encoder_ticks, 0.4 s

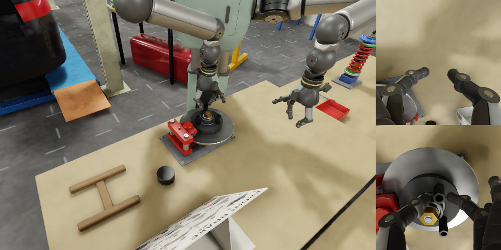R joints 102 -2 -108 132 -68 -3 91, 258 14 139, 0 -1 -100, -65 76 -1, 24, tips 0 -21 144, 23 81 144, 0 21 146, -23 83 143. L joints 128 69 -132 133 -78 5 -7, 376 344 194, 0 1 -100, 92 40 0, 28, tips 0 24 145, 23 -102 129, 0 -22 147, -23 -102 129. Torso joints 798. Base. Camera 1030 42 707, -74 -10 -67, -14 99 1
3211,2026,815,3552,1270,2014,3086,24,0,-21,144,23,81,144,0,21,146,-23,83,143,3503,2833,544,3561,1165,2103,1973,28,0,24,145,23,-102,129,0,-22,147,-23,-102,129,798,0,0,2048

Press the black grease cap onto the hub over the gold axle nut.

3260,2105,857,3547,1255,2093,3094,34,0,-28,144,23,101,131,0,27,146,-23,100,131,3503,2831,545,3560,1165,2104,1974,28,0,23,145,23,-102,129,0,-21,147,-23,-103,129,798,0,0,2048
